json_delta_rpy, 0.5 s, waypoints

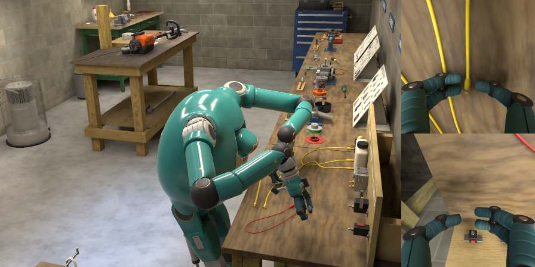R 438 -346 104, 41 -10 -90, 2 99 -10, 21, tips 0 -20 129, 12 18 130, -12 18 130. L 312 24 4, 0 0 -100, 96 -29 0, 21, tips 0 20 130, 12 -18 131, -12 -19 131. Base. Camera 520 -1679 954, -30 88 -38, 95 31 -3

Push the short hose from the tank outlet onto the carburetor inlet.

{"right": {"position": {"x": -0.2, "y": 0.3, "z": 0.3}, "grip": 0.17, "thumb": {"thumb_x": 0.0, "thumb_y": 0.0, "thumb_z": -0.7}, "index": {"index_x": 0.0, "index_y": 0.3, "index_z": 0.1}, "middle": {"middle_x": 0.0, "middle_y": 0.3, "middle_z": 0.1}}, "left": {"position": {"x": -0.2, "y": -0.4, "z": -8.9}, "rotation": {"roll": -0.1, "pitch": -0.1, "yaw": 0.0}, "thumb": {"thumb_x": 0.0, "thumb_y": 0.4, "thumb_z": 0.5}, "index": {"index_x": 0.0, "index_y": -0.3, "index_z": 0.5}, "middle": {"middle_x": 0.0, "middle_y": 0.1, "middle_z": 0.1}}}
